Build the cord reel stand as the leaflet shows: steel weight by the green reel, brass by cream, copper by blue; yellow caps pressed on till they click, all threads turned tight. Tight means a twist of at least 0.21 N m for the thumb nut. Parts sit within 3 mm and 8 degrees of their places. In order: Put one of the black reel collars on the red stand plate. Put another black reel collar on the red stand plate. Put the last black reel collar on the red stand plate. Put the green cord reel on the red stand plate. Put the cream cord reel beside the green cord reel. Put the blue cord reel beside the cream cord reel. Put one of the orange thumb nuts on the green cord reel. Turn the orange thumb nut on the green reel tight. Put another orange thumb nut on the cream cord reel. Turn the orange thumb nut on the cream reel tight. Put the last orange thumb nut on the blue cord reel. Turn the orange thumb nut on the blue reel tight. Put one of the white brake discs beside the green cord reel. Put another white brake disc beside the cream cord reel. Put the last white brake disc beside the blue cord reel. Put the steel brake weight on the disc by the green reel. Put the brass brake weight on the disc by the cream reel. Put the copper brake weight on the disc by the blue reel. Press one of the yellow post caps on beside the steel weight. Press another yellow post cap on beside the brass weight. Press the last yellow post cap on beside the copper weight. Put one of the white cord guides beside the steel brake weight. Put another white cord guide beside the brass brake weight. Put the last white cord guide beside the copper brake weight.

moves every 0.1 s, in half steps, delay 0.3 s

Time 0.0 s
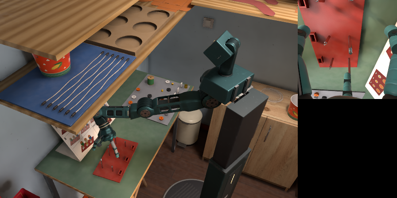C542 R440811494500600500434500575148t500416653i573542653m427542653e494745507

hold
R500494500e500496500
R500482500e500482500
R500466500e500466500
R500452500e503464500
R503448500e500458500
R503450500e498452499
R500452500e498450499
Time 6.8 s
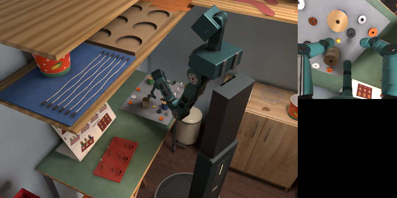C542 R519802596500600500459500409057t500463652i532518652m469518653e547783539

hold
hold
R501500498
hold
hold
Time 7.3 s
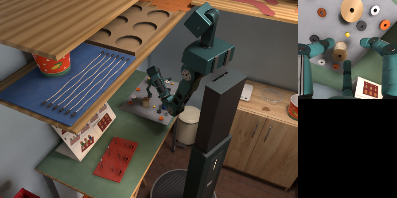C542 R512802604500600500459500409057t500463652i532518652m469518653e540783548

hold
hold
R497508510
R489520529500498500500
R481534550500496500500
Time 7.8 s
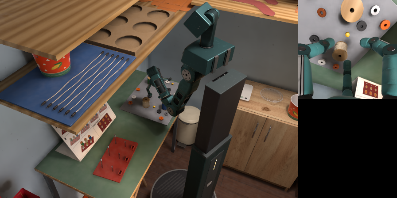C542 R512802604500600500459500409057t500463652i532518652m469518653e540783548

R476544564500494500500
R475550573500494500500
R473552575502494501500
R473552572502494501500
R475550566502494501500
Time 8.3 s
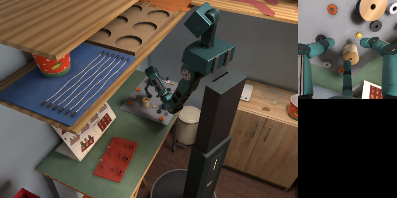C542 R508810615500600499462500407057t500463652i532518652m469518653e538782552

R480546555
R485538541502498501500
R490528525
R495518514
R499508504
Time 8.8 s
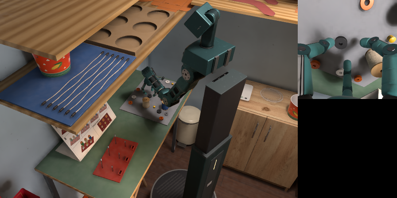C542 R502824632500600499466499406057t500463652i532518652m469518653e533777562

R500502500502498501500
hold
R500500500
R500502500t500503500i498499500m503498500
R499512502t500505500i496498500m505497500
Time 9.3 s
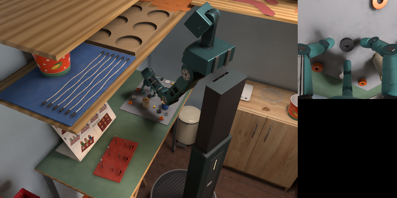C542 R500827635500600500467500405057t500463652i532518652m469518653e532776564

R499524502t500505500
R499526502t500505500i496498500m505497500
R500520500t500505500i496498500m505497500
R498512499t500505500i496498500m505497500
Rt500505500i496498500m505497500
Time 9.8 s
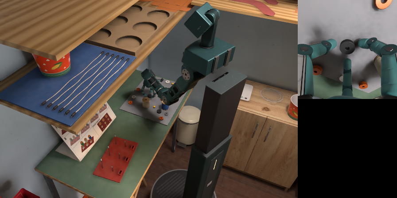C542 R500830635500600500467500405048t500468652i529517652m473516653e532776564

Rt500505500i496498500m505497500
Rt500505500i496498500m505497500
Rt500505500i496498500m505497500
Rt500505500i496498500m505497500
Rt500502499i497498499m504498498
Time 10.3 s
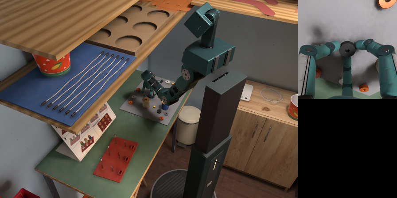C542 R500832635500600500467500405034t500475652i524514652m479512653e532776564

Rt500506497i491495496m509495495
Rt500511495i486492493m515492492
Rt500512495i485491493m515491492
hold
R500500500
